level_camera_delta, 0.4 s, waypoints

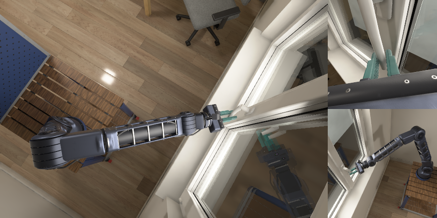R 309 966 124, 95 27 18, 24 -21 -95, 17. Camera 2287, 1 99 15, 100 -1 0

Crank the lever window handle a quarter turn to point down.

R527502533528499483483
